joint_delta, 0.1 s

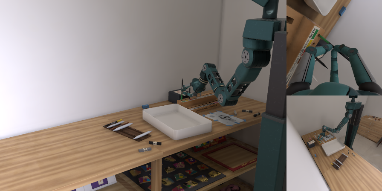R joints 18 33 90 13 -104 -30, 675 -91 140, 85 26 -46, 44 13 89, 3, tips 0 -15 152, 7 4 152, -7 4 152. Torso joints 631. Base. Camera -879 1284 747, 79 -54 -30, -56 -83 0

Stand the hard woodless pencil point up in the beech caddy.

R500494492499513497499t500501500i488493492m512493492
